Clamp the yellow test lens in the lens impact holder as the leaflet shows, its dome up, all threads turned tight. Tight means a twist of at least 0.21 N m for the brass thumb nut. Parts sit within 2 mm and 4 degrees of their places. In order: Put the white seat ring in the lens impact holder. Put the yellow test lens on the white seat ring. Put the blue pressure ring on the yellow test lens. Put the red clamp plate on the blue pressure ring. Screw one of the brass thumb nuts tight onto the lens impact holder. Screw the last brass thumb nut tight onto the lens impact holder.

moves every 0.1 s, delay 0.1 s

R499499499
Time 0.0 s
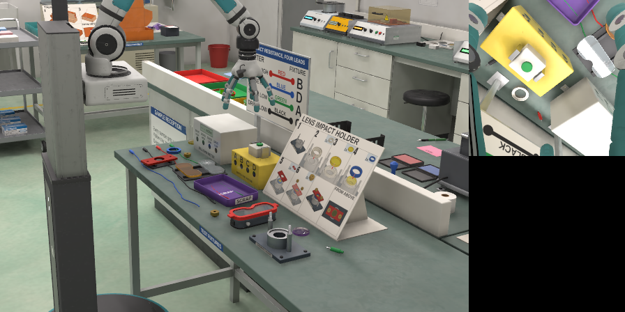C518 R514639816500600500464500593158t500410647i585472647m553573647r447573647l415472647e439507805

R501502503500499499500t500504500i496501500m498497500r502497500l504501500
R504507508500497499500t500507500i493502500m496494500r504494500l507502500
R507511512500495499500t500510500i491503500m494492500r506492500l509503500
R508512513500494498500t500510500i491503500m494492500r506492500l509503500
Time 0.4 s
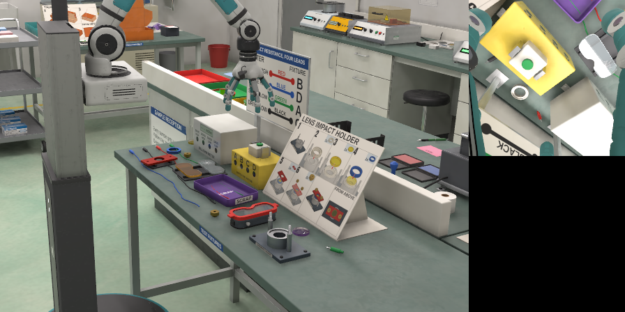C518 R516642819501600500460501592148t500418647i578474647m548566647r452566647l422474647e442509807

R508512513500494498500t500508500i491503500m494492500r506492500l509503500
R507513513499495498500t500506500i490503500m494492500r506492500l510503500
R507514514499495498500t500505500i490504500m494491500r506491500l510504500
R508513513500494497500t500506500i490504500m494491500r506491500l510504500
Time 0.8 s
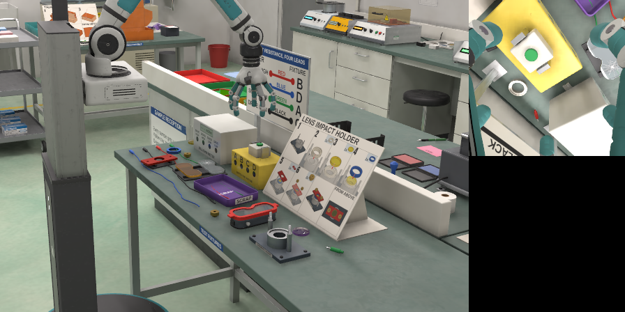C518 R519648825504600499452503588125t500428647i566478647m541556647r459556647l434478647e447512811

R507514512500494497500t500507500i490503500m494491500r506491500l510503500
R507515512500495498500t500507500i490503500m494492500r506492500l510503500
R507515512500495498500t500508500i496501500m497497500r503497500l504501500
R507515511499494498500t500508500i496501500m498497500r502497500l504501500
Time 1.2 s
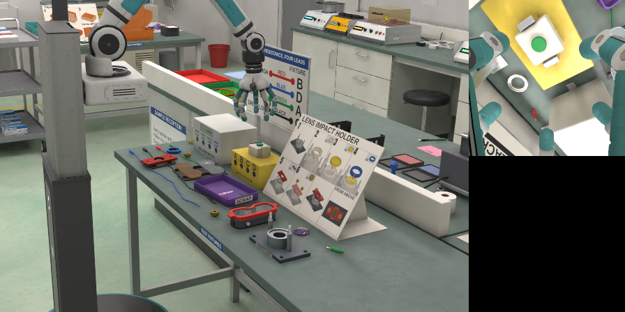C518 R523654831507600499445505583104t500436647i555482647m534547647r466547647l445482647e452516814

R506516510499494498500t500498500i498501500l502501500
R506516510500494498500t500500499i492503499m495493499r505493499l508503499
R506517509500494498500t500501500i499500500m499499500r501499500l501500500
R506517509499495498500t500505500
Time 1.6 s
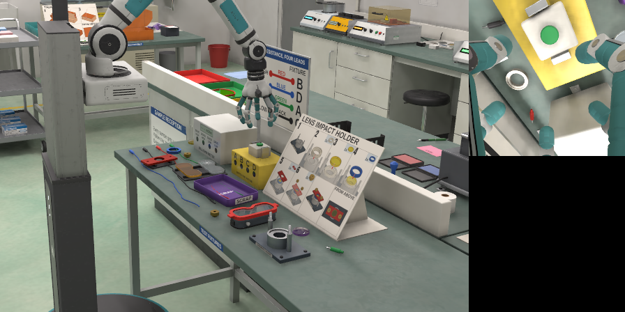C518 R526662835509600498438507578095t500439647i551484647m531543647r469543647l449484647e458521818

R505515507499495498500t500505500
R503513505500496498500i495502499m497496499r503496499l505502499
R501508503500497498500i501500500m500501500r500501500l499500500
R500503501
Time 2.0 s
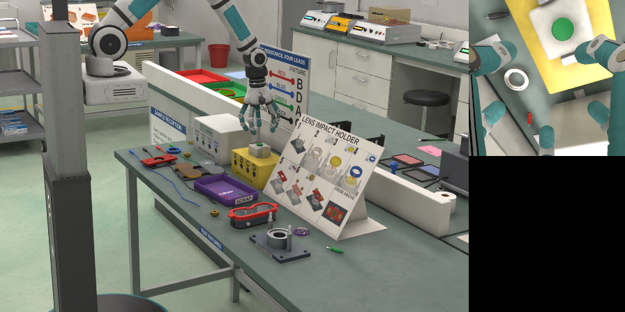C518 R528668838512599498433510574092t500443647i550484646m531543646r469543646l450484646e461525820

Ri503499500m502503500l497499500
Rr499501500
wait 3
R499498498
hold
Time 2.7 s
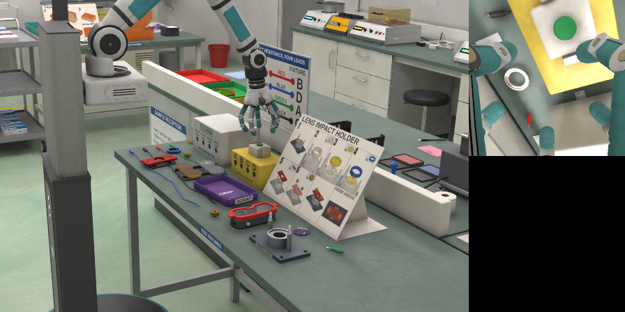C518 R528668838512599498433510574096t500444647i553483647m533546647r467545647l447483647e461525820

hold
Ri499500500m500499500l501500500
Ri496501501m498497501r502496501l504501501
Ri497501501r502497501l503501501
Ri497501501m498497501l503501501
Ri497501501m498497501r502498501l503501501
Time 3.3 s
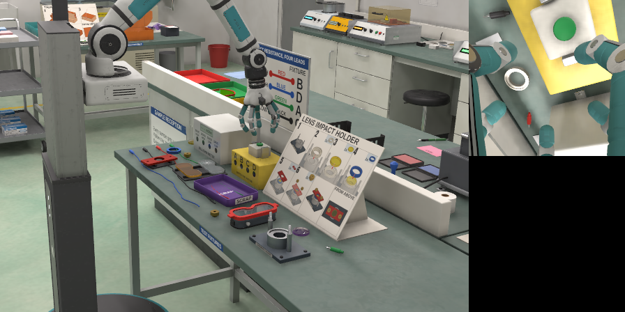C518 R528668838512599498433510574092t500444647i550483647m531543647r469543648l450483647e461525820

Ri497501501m498497501r502497501l503501501
Ri497501501m498497501l503501501
Ri497501501m498497501r502497501l503501501
Ri497501501l503501501
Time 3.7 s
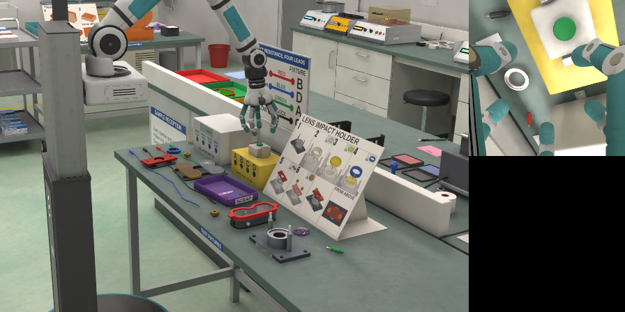C518 R528668838512599498433510574087t500444647i547484649m529540649r471540649l453484649e461525820

Ri497501501m498497501r502497501l503501501
Ri497501501l503501501
Ri497501501m498497501r502497501l503501501
Ri497501501m498497501r502497501l503501501
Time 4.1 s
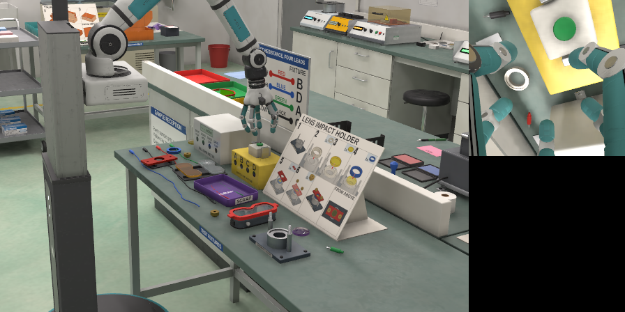C518 R528668838512599498433510574083t500444647i544486650m527537650r473537650l456486650e461525820

Ri497501501l503501501
R500500502500499500500i497501501m498497501r502497501l503501501
R501501506501497499500i497501501m498497501r502497501l503501501
R501502508501496499500i497501501r502497501l503501501
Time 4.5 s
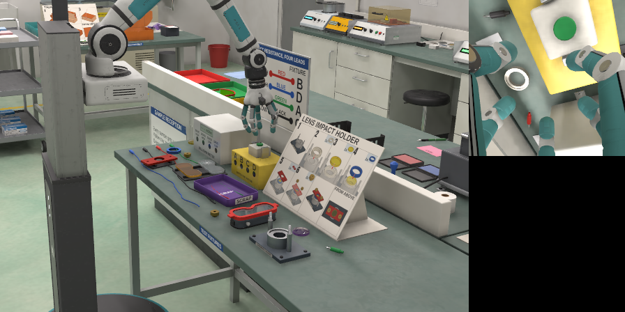C518 R528668839512599498432510573078t500444647i541487651m525534651r475534651l459487651e461526821

R501503508501496499500i497501501m498497501r502497501l503501501
R501503507501496498500i497501501m498497501r502497501l503501501
R501504507501496498500i496502500m498497501r503497500l504502500
R501504507501496499500i495502500m497496500r503496500l505502500
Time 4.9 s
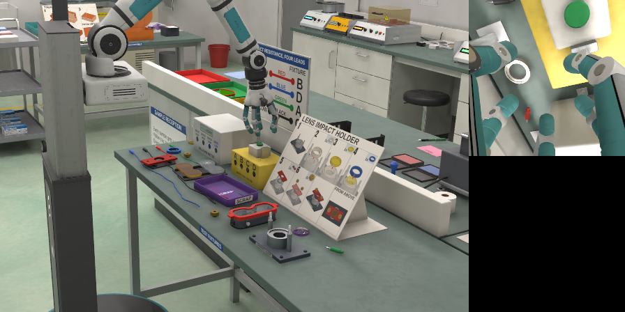C518 R529670843515599500428511569073t500444647i537488652m523531652r477531652l463488652e462527822

R501505507502496499500i494502499m496495499r504495499l506502499
R501505507502496499500i494502499m496495499r504495499l506502499
R501506507501496498500i494502499m496495499r504495499l506502499
R501506507501495498500i495502499m497495499r503495499l505502499
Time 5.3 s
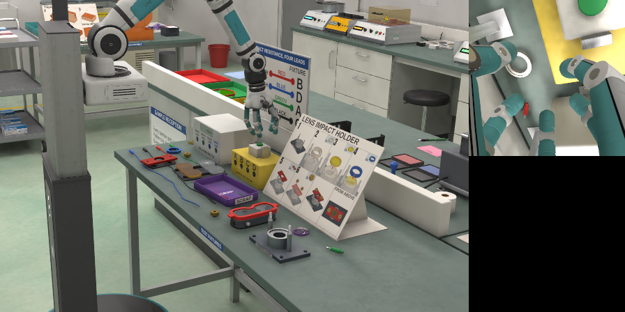C518 R530672846516599503424510564064t500444647i531490651m519526651r482526651l469490651e463529824

R501506506501496499500i495502499m497495499r503495499l505502499
R502506506501496499500i495502499m497495499r503495499l505502499
R501506506501496498500i495501499m496496499r503495499l505501499
R500503504i495501499m496496499r504495499l505501499
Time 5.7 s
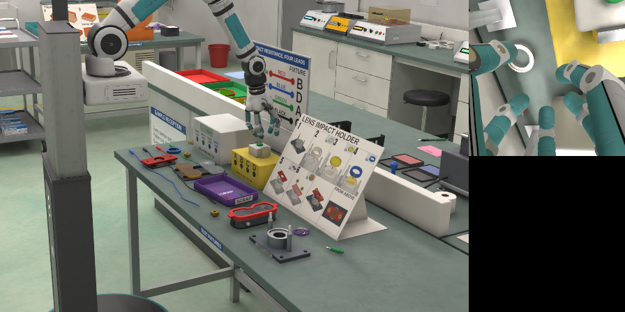C518 R531675850518598505420511560054t500444647i525492650m515520650r485520650l475492650e464531825

Ri495501499m496495498r504495498l505501499
Ri495502499m497495498r504495498l505502499
Ri495502499m497495498r504495498l505502499
R499500499i495502498m497496498r504495498l506502498
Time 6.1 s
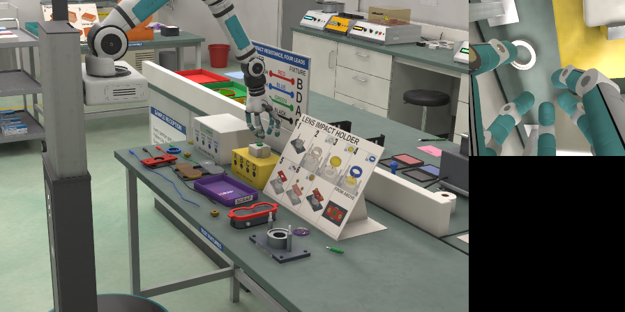C518 R531676851519598505420512559045t500444647i519494649m511515648r490514648l481494649e464531826

R500503501500498500500i494502498m497496499l506502498
R501506504500496499500i495502498m498497499l505502498
R502509507501495499500l503501499
R503511509501494498500
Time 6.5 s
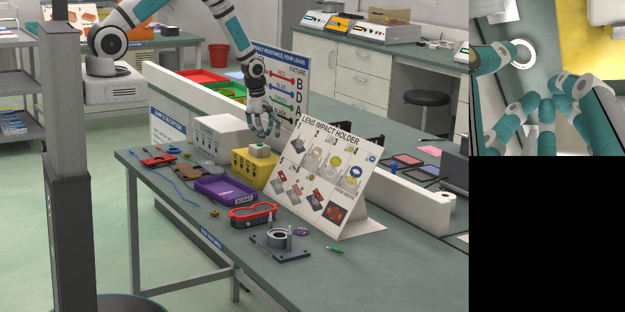C518 R532678852519598506418513555038t500444647i513496647m508511647r493510647l487496647e466534827

R503513510501493498500
R503515510501492498500i499500500
R504516510501492498500
R505517509500492498500
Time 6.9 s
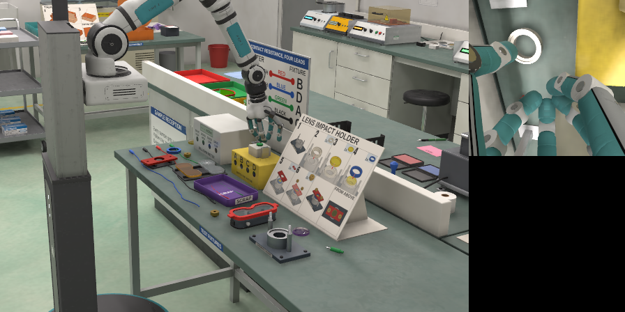C518 R533685857521597509412514546038t500444647i512496647m508511647r493510647l488496647e469539829

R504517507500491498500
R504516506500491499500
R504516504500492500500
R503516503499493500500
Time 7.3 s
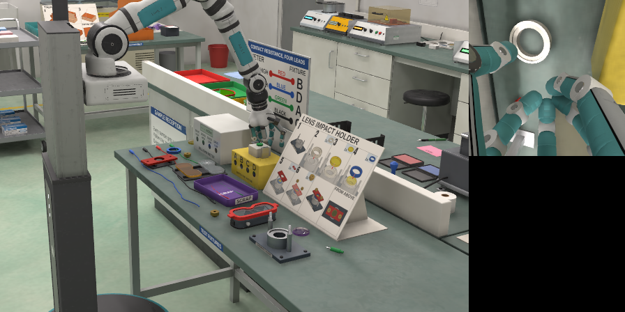C518 R536692861521597512407516535038t500444647i512496647m508511647r493510647l488496647e472546831

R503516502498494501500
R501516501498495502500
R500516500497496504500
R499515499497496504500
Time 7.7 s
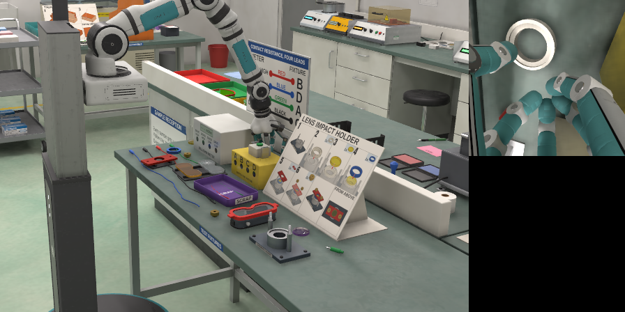C518 R537700862517598510404514526038t500444647i512496647m508511647r493510647l488496647e475554833

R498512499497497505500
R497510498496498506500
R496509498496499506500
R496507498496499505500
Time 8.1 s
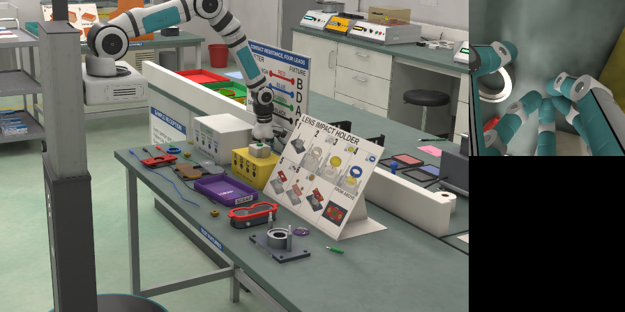C518 R536706862509599505403507521038t500444647i512496647m508511647r493510647l488496647e477560835

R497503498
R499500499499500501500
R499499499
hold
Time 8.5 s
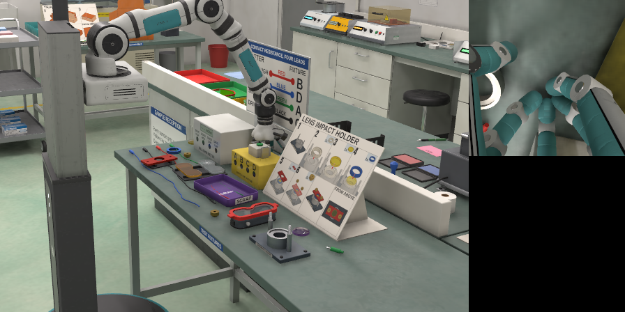C518 R535707861505600502402504521038t500444647i512496647m508511647r493510647l488496647e477562835

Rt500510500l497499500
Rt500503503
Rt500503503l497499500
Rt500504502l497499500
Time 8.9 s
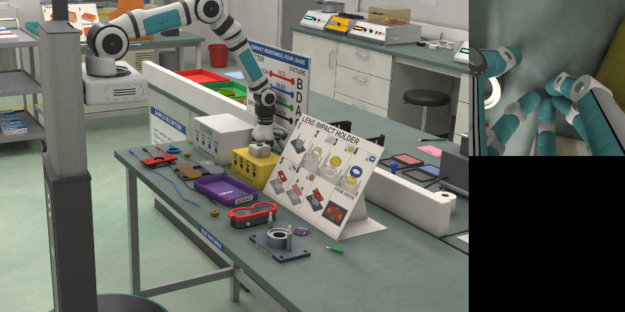C518 R535707861505600502402504521035t500448649i512496647m508511647r493510647l485495647e477562835

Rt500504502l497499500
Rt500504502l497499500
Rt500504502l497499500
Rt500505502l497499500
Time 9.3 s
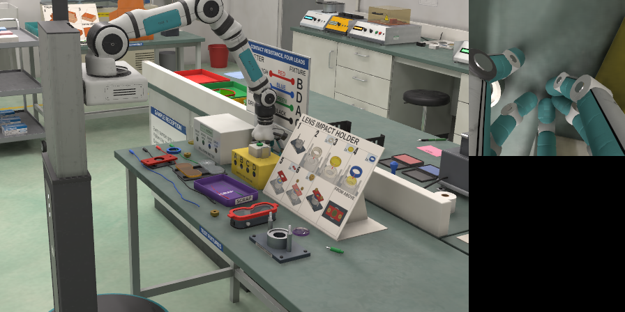C518 R535707861505600502402504521031t500454651i512496647m508511647r493510647l482494647e477562835

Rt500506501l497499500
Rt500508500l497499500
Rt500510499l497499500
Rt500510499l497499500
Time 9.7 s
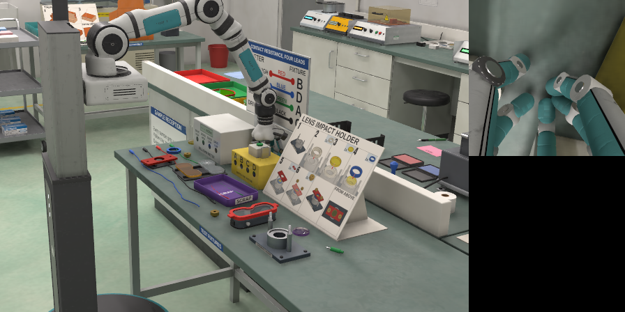C518 R535707861505600502402504521025t500463652i512496647m508511647r493510647l479493647e477562835

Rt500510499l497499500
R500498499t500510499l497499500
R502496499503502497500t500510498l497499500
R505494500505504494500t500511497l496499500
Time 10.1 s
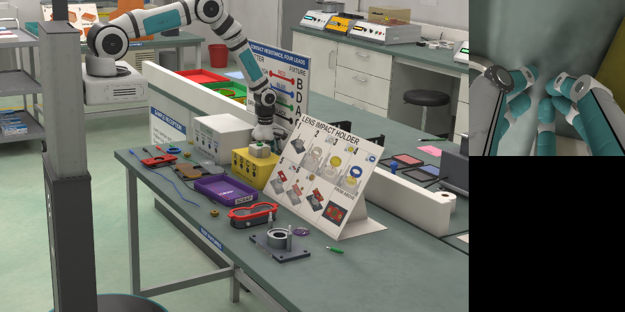C518 R535707861505600503402504521018t500475651i512496647m508511647r493510647l476492647e477562835

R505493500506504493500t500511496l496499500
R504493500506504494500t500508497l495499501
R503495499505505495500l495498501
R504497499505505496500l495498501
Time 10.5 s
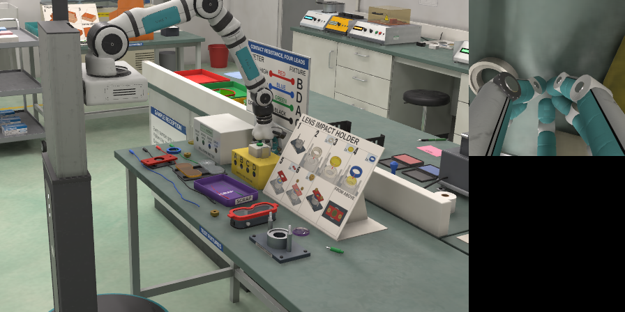C518 R538704862516598511405512529009t500487647i512496647m508511647r493510647l470490647e477557833

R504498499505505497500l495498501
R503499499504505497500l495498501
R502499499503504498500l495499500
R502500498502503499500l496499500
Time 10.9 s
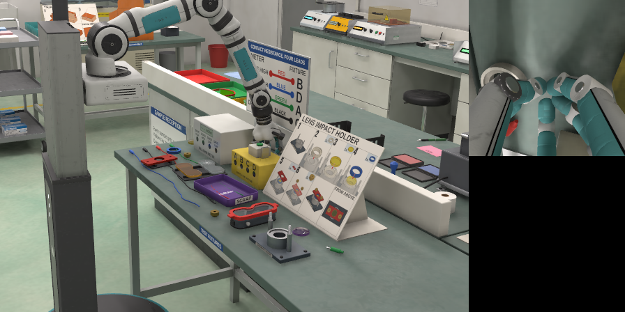C518 R539704862521597515408514536009t500487647i512496647m508511647r493510647l464488648e477557832

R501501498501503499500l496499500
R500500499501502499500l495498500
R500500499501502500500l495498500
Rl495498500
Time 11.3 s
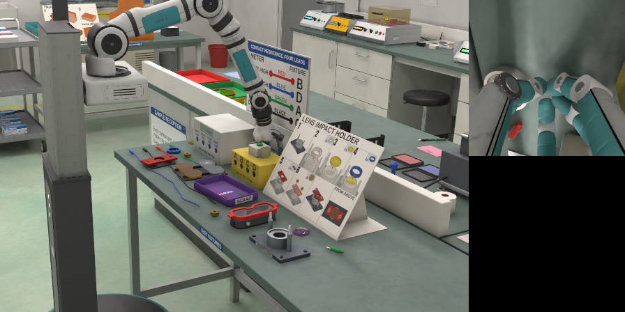C518 R540705862522596516409514540009t500487647i512496647m508511647r493510647l459487648e477557832

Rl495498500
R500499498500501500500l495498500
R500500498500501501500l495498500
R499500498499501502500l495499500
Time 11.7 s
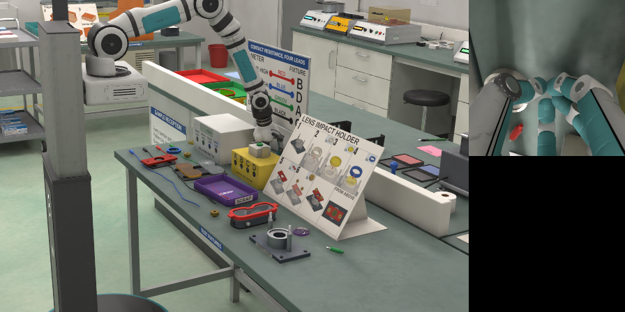C518 R540705862521597515410513541009t500487647i512496647m508511647r493510647l453484648e477557832

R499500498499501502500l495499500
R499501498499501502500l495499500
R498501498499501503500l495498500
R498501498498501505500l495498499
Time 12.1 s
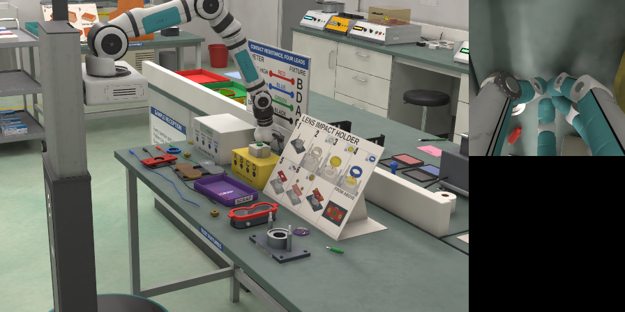C518 R540706861518597513410511542009t500487647i512496647m508511647r493510647l447483648e478558832

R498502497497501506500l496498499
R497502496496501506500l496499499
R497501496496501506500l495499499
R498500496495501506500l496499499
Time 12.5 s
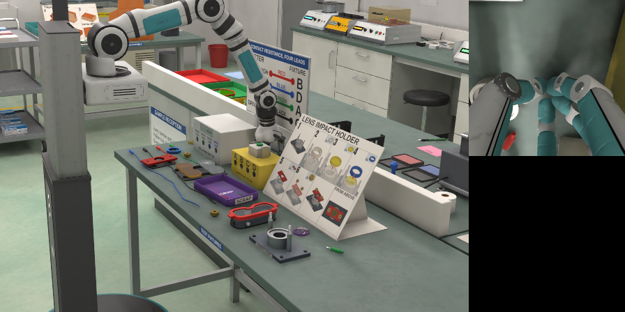C518 R539707860509599508410505543009t500487647i512496647m508511647r493510647l442481647e478561832

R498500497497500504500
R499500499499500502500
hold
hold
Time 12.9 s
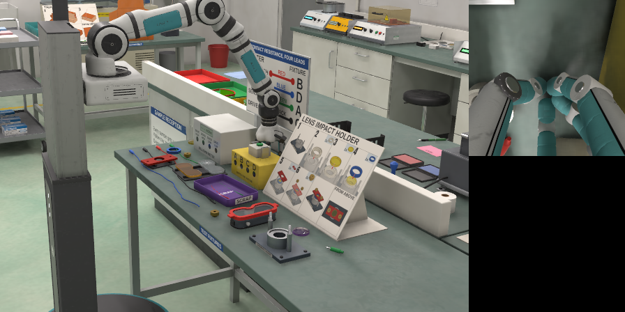C518 R538707859505600505410502544009t500487647i512496647m508511647r493510647l440481647e479563833

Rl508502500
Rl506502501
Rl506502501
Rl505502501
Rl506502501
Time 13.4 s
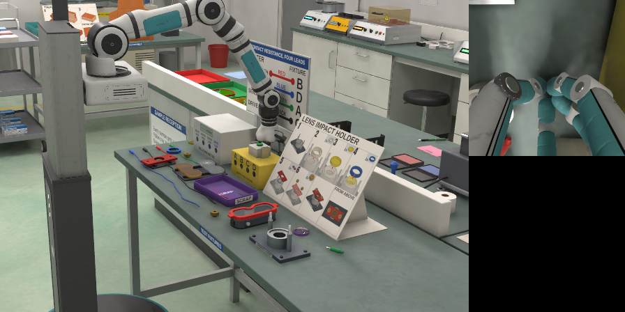C518 R538707860505600505410502544009t500487647i512496647m508511647r493510647l446483647e479563833

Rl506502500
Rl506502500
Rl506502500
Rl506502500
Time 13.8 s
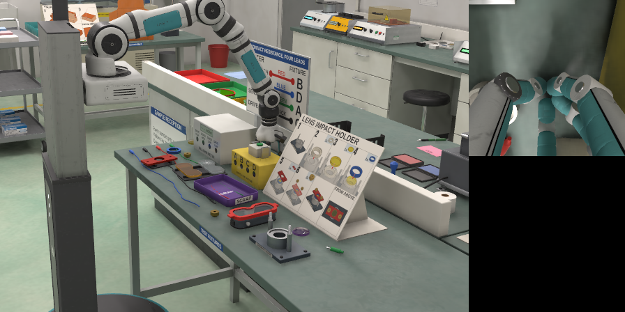C518 R538707860505600505410502544009t500487647i512496647m508511647r493510647l453485648e479563833

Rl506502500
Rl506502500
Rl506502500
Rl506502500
